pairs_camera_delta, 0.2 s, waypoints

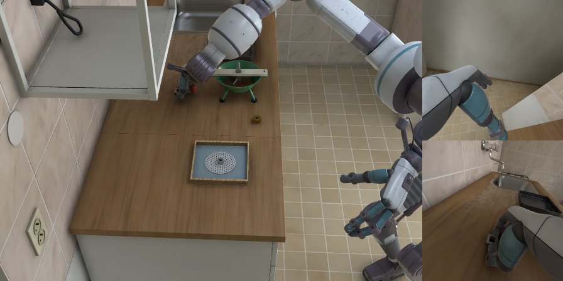R -118 -179 1981, -33 67 66, 9 -68 73, 11, tips 24 35 133, 27 78 135, 8 55 79. L 340 153 1284, -78 35 52, 5 -79 61, 119, tips 21 14 152, 30 -130 154, 6 -130 154. Base. Camera 1216, -3 -73 -68

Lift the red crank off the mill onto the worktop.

R: position x=+0 y=+0 z=-1 rotation rx=-0.1 ry=+0.0 rz=+0.0 grip=-1 thumb thumb_x=+0 thumb_y=-1 thumb_z=+0 middle middle_x=+0 middle_y=+0 middle_z=+0 | L: position x=+0 y=+0 z=+0 index index_x=+0 index_y=+0 index_z=+0 middle middle_x=+0 middle_y=+0 middle_z=+0 | base forward=+0 left=+0 turn_left=+0.0
